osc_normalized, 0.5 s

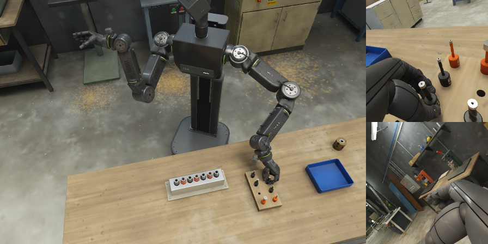R 388 -486 519, 75 -66 1, -66 -75 5, 81, tips 13 -10 103, 18 89 104, 3 90 105, -11 90 102, -24 88 86. L 555 494 50, 37 -5 -93, -14 -99 0, 16, tips 13 -25 105, 20 -53 105, 5 -53 105, -8 -34 56, -18 -33 50. Base. Camera 1183 329 1209, -57 -23 -79, -33 94 -4

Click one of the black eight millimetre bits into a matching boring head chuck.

[0.000, 0.000, 0.000, 0.000, 0.000, 0.000, -1.00, 0.000, 0.000, 0.000, 0.000, 0.000, 0.000, 0.000, 0.000, 0.000, 0.000, 0.000, 0.000, 0.000, 0.000, 0.000, 0.000, 0.000, 0.000, 0.000, 0.000, 0.000, 0.99, 0.007, -0.070, -0.023, 0.001, 0.012, -0.007, 0.000, 0.018, -0.010, 0.000, 0.000, -0.014, 0.001, 0.000, -0.009, 0.000, 0.000, 0.000]
